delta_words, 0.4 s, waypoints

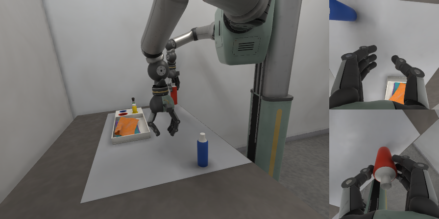R 49 225 1223, 0 100 0, 51 -1 86, 47, tips 0 -31 145, 23 26 146, 0 33 147, -23 26 146. L -22 271 582, 1 100 0, -97 1 -23, 35, tips 0 27 145, 23 -25 147, 0 -25 147, -23 -25 147. Base. Camera 394, -2 30 95, 100 8 0

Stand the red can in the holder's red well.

R up 9 tipaway 0 close 15t500507499i500500500m500490498r500499500 L right 0 tipaway 0 open 1t500500500i500500500m500500500r500500500 B500500500
